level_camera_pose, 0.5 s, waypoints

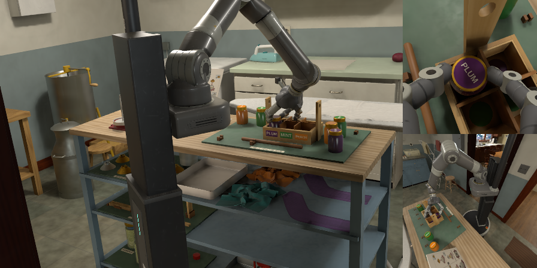R 274 543 1821, -34 74 58, 85 -2 53, 40, tips 0 -34 175, 30 95 176, 0 30 177, -30 95 176. Base. Camera 645, -2 31 95, 100 8 0
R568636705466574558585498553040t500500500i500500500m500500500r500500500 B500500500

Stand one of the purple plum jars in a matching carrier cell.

R569636705466574558585498553051t500495500i500517491m500506500r500517491
